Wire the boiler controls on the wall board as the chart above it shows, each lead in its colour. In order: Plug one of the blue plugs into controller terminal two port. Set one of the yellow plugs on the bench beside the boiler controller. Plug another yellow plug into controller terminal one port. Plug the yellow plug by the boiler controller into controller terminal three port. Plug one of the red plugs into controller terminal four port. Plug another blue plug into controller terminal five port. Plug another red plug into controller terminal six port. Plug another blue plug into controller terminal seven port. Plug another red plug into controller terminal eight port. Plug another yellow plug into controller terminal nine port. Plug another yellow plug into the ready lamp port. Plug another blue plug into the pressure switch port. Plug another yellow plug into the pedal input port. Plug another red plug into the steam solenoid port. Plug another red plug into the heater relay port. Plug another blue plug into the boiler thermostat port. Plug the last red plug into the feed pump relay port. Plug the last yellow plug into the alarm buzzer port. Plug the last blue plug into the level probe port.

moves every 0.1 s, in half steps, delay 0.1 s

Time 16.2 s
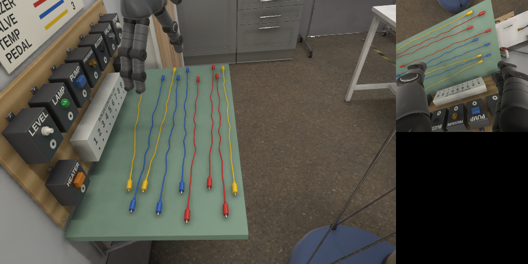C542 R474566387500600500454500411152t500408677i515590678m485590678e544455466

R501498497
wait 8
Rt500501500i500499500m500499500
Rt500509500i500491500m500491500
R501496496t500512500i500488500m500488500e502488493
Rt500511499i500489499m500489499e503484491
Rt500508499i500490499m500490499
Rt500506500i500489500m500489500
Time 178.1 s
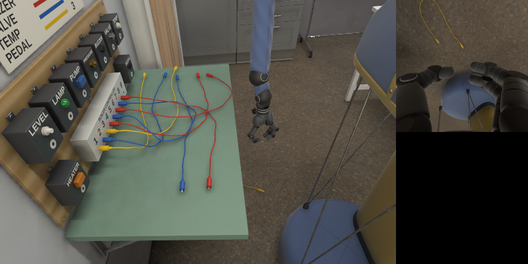C542 R568746496505600492591499541031t500472659i515525660m485526660e569562555

R502586489500462500500e528588471
R501586489500462500500e518584465
R501586489501462502500e497576454
R500586487499464503500e496576451
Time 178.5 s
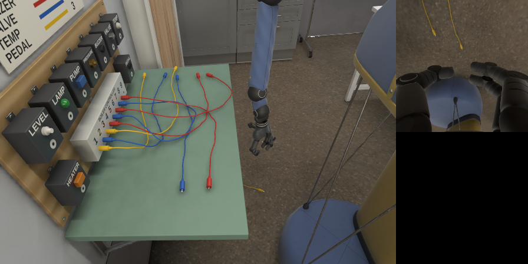C542 R568765494508599493576499565031t500472659i515525660m485526660e573581549

R502584487499464503500e495572447
R503580491501464502500e485568442
R501562491501472502500
R500544494501480502500
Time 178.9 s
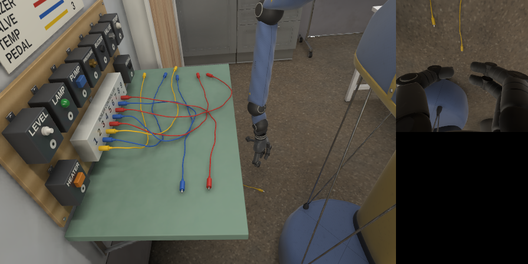C542 R569784491509599494555500583031t500472659i515525660m485526660e571596537

R499520496
R502506499502496499500
hold
hold
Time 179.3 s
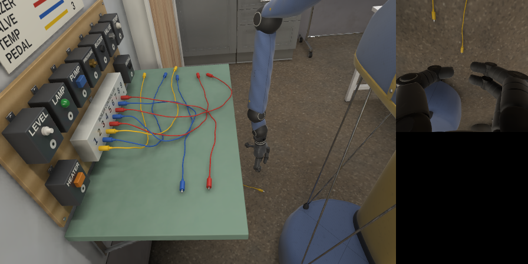C542 R569790491509599495547500588031t500472659i515525660m485526660e569601532

hold
hold
hold
R498498501
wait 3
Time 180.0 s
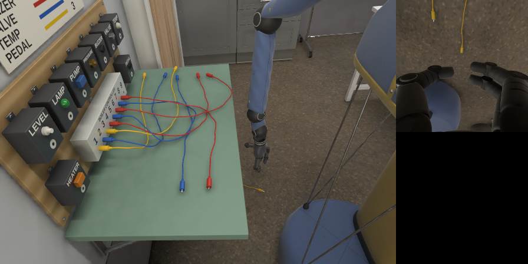C542 R568790491509599495547500588031t500472659i515525660m485526660e568601532

R502498499
R502506499e502512499
R502520499e502524499
R500532500e502536499
R500540500e501544497
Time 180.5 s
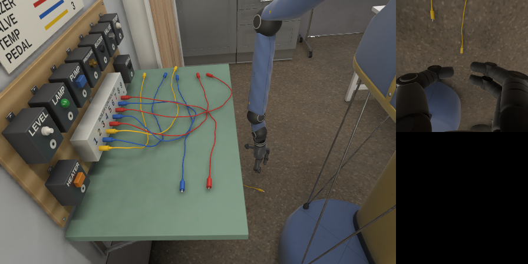C542 R568793491509599495547500588031t500472659i515525660m485526660e569603532

R500550500e502552493
R502548499e500552494
R500544500e501548496
R500540500e501544497
